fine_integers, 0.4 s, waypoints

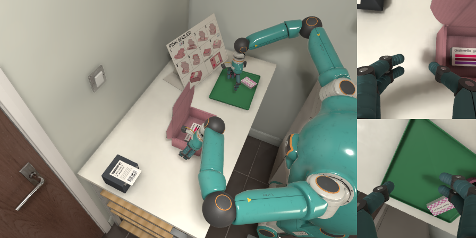R 510 -354 909, 0 0 -100, 59 -81 0, 73, tips 0 -46 146, 12 45 147, -12 44 146. L 547 158 942, 43 2 -90, 2 -100 -1, 39, tips 0 29 145, 12 -28 147, -12 -28 147. Base. Camera 321 694 1880, 28 -56 -78, -90 -45 0
50975,-35417,90901,-29833,-9688,-10,7328,0,-4573,14553,1152,4489,14658,-1152,4442,14634,54705,15761,94201,-30494,-280,-6827,3943,0,2878,14527,1151,-2756,14666,-1152,-2792,14675,0,0,0

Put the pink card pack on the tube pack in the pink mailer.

47220,-44156,90764,-31434,-206,21,7386,0,-4605,14553,1152,4572,14656,-1152,4477,14634,54712,15771,94198,-30488,-283,-6824,3943,0,2843,14521,1152,-2830,14658,-1151,-2802,14669,0,0,0
